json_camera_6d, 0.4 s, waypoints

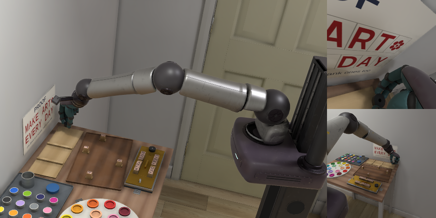R -376 54 1720, -14 85 51, -57 -49 66, 19, tips 15 31 124, 24 64 125, 6 65 126, -10 40 61, -21 40 55. Base. Camera 1005, 14 -85 -51
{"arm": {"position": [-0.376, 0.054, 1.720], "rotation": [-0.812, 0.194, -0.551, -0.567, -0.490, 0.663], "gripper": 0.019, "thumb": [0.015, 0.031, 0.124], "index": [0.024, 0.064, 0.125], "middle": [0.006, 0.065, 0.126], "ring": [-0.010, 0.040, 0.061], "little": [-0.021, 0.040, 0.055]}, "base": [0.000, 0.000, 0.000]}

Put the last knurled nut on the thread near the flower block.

{"arm": {"position": [-0.331, 0.055, 1.676], "rotation": [-0.365, 0.431, -0.825, -0.921, -0.294, 0.254], "gripper": 0.004, "thumb": [0.016, 0.044, 0.120], "index": [0.023, 0.060, 0.123], "middle": [0.006, 0.057, 0.123], "ring": [-0.010, 0.041, 0.058], "little": [-0.021, 0.040, 0.053]}, "base": [0.000, 0.000, 0.000]}
